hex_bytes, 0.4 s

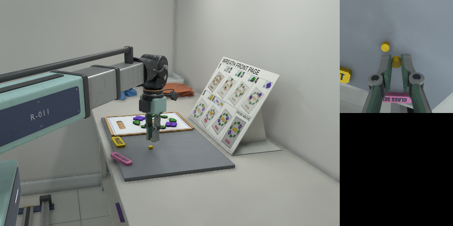R -47 410 1067, 0 100 0, 73 0 -68, 13. Base. Camera 476, 1 30 96, 100 -2 0

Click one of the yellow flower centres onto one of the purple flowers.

C355AA7C2800800800E14800800800
